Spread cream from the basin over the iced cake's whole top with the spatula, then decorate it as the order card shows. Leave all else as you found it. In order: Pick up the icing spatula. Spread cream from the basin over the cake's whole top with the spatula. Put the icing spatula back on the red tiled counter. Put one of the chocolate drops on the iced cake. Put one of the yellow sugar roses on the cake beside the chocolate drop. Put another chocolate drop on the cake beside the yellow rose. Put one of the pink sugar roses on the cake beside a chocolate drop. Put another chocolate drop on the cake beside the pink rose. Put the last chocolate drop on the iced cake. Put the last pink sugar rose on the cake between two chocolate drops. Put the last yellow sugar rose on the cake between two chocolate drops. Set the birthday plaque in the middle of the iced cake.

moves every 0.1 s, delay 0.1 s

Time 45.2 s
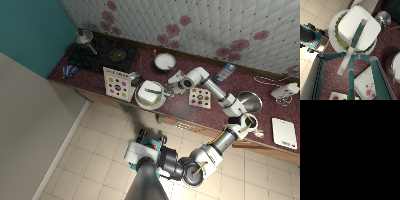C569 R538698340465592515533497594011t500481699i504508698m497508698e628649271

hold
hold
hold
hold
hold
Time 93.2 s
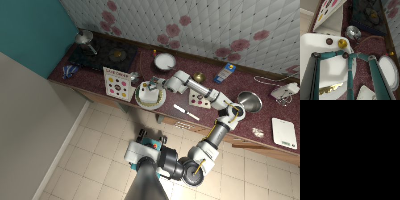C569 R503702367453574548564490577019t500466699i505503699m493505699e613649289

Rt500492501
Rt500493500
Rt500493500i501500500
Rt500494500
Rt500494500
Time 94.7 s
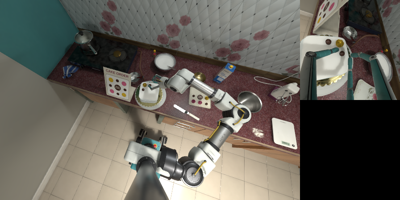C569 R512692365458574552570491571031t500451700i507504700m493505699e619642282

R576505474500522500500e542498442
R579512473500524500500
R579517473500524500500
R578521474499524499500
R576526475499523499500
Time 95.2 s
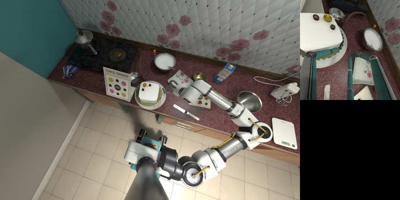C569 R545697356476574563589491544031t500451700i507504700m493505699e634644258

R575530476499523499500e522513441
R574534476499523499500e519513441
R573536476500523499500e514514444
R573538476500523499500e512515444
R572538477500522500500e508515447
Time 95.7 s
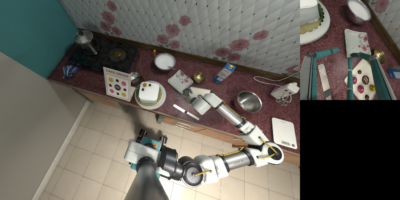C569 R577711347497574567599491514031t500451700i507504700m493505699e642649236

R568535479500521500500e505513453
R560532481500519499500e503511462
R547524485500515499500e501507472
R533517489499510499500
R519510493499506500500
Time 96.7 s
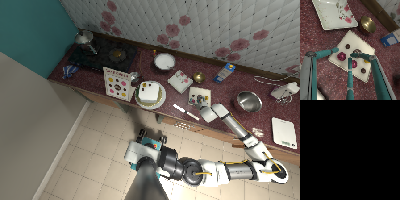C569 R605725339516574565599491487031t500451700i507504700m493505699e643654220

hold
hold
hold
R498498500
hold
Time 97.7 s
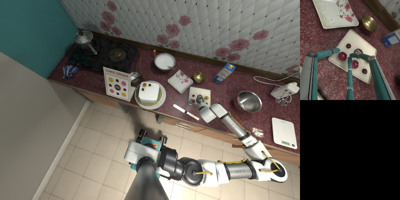C569 R605730339516574565599490487024t500456700i505502700m494502700e643655221

R499512499t500505500
Rt500505499
Rt500502499i495499498m504498498
Rt500506499i490496496m509495496
Ri489495495m510494495
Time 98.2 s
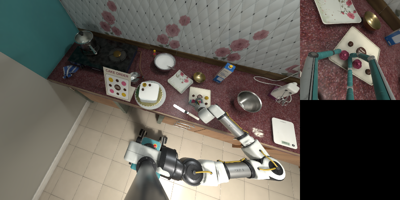C569 R605733339516574565599490487021t500460699i505501700m496502700e643656222

Rt500506500
Rt500506500i489496496m511494496
Rt500507499i488495495m512494495
Rt500509498i486494494m513493494
Rt500510498i485494494m515492493
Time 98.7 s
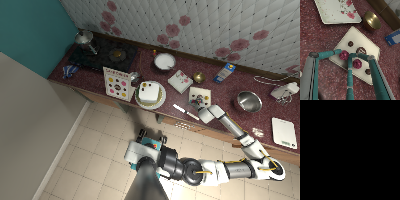C569 R605733339516574565599490487019t500461699i504500700m496502700e643656222

R499493500t500510498i483493493m516491493
R499481500
R492466500500499500500i484493493
R479453501500496500500
R461449502500491500500
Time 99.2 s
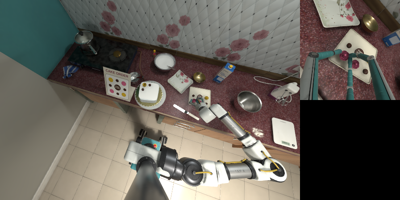C569 R603725339515574565599490489018t500462699i504499699m496503700e643654221

R442451503500487500500e500487519
R430455504500484500500e499484529
R423458504500482500500e497483537
R420460505500481500500e493484545
R418463505500481500500e491484549
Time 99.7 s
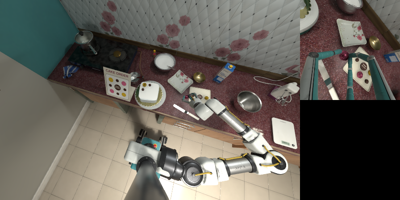C569 R575707341500574567599490510018t500462699i504499699m496503700e641648235

R417466505500481500500e488482552
R416469504500480500500e482482555
R415473504500480500500e478482557
R414478505500480500500e474486559
R413482506500479500500e469486559
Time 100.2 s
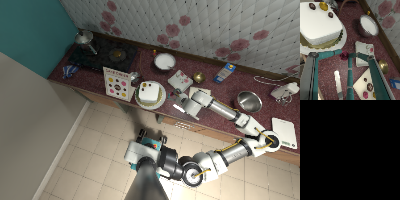C569 R541695343483574565593490536018t500462699i504499699m496503700e633640260

R412487506500479500500
R411490506500479501500
R410493505500479501500
R415497505501480501500e456500550
R422503505501482501500
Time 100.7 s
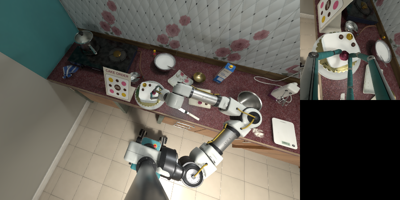C569 R504691345465575556578490562018t500462699i504499699m496503700e616636284

R440512503501486501500
R462523502
R482527500
R494524499500498500500
R498516499
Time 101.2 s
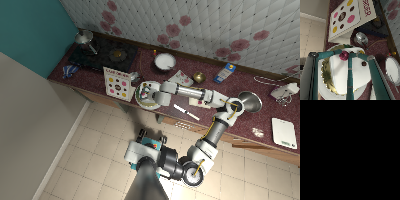C569 R489699346458574552570490571018t500462699i504499699m496503700e607641294

hold
R499503499
hold
hold
hold
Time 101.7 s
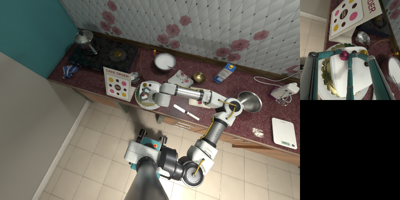C569 R489702346457574552570490571018t500462699i504499699m496503700e607643294

hold
R498499500
Rt500493500i502504500m498501499
Rt500492501m497501500
Rt500491501i502504500
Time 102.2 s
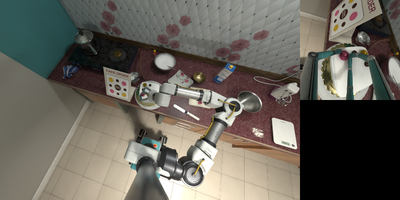C569 R489702346457574552570490571024t500457699i505501699m494503700e607643294

Ri502503500m498501500
Rt500499500
hold
hold
hold
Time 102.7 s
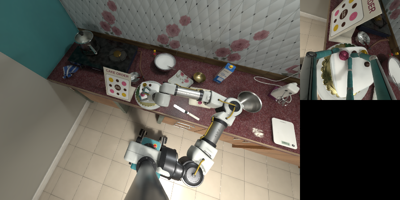C569 R489702346457574552570490571030t500453700i507504699m492504700e607643294

hold
hold
hold
hold
R499500499
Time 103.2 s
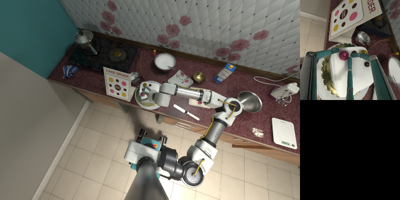C569 R489702346457574552570490571030t500453700i507504699m492504700e607643294

hold
hold
hold
R499488499
R501477499
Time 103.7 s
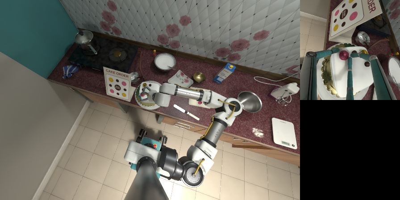C569 R489701346457574551570491571030t500453700i507504699m492504700e607642294

R515468498500501500500
R532469496500502500500e529486472
R553480495500503500500e545495456
R569491494500504500500
R578500492500505500500
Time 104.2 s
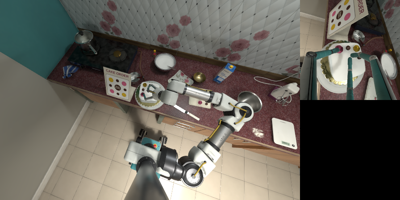C569 R504692345459574553572490569030t500453700i507504699m492504700e619638282

R582505492500506500500
R582507491500505500500
R582509492500505500500e541517419
R582512492500505499500
R582514493500506499500
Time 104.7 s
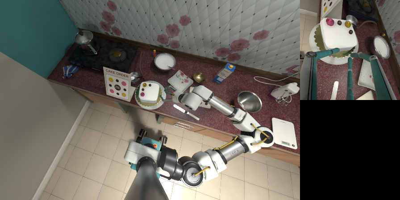C569 R537695342463574556577491564030t500453700i507504699m492504700e637646252

R581517492500506499500
R581520492500505500500
R580523492500505500500
R580525493500505500500
R579527493500505499500
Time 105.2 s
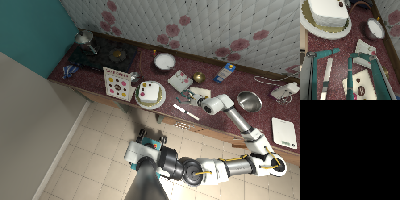C569 R571703340467574559581491558030t500453700i507504699m492504700e643653223

R579528493500506499500
R579528493500506499500
R579528492500506500500
R579528492500505500500
R578528493500505500500
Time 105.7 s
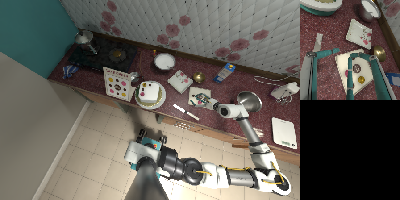C569 R604715338471574561585491552030t500453700i507504699m492504700e642655207

R572526493500505499500
R564523494500505499500
R550517495
R535512496501503499500
R520507498
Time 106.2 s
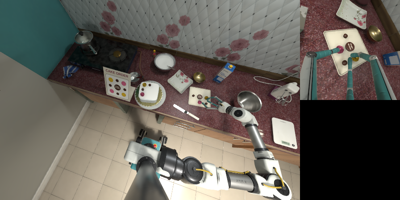C569 R629725336474574562588491547030t500453700i507504699m492504700e641656203

R510503498
hold
hold
hold
hold
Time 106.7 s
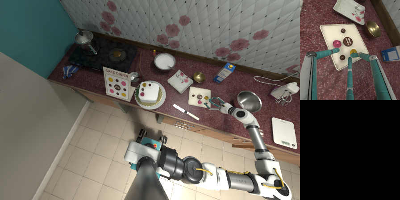C569 R632726336475574563588490546030t500453700i507504699m492504700e641656202

hold
hold
R498498500
R498497500
hold
